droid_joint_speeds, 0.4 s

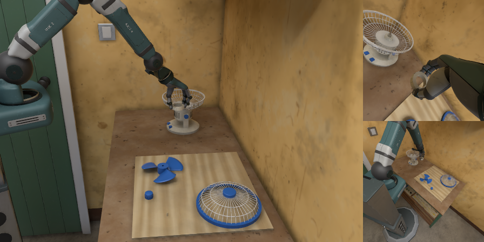R joints 6 40 104 -1 0, 652 -50 220, -1 0 -100, 99 -10 -1, 45, tips 15 17 124, 25 77 125, 6 76 125. Torso joints 778. Base. Camera -33 -1189 777, 47 77 -43, 85 -52 1

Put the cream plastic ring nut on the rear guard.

[-0.37, 0.33, -0.81, 0.47, 0.00, 0.69, 0.000, 0.000, 0.000, 0.000, 0.000, 0.000, 0.000, 0.000, 0.000, 0.000, 0.000, 0.000, 0.000]
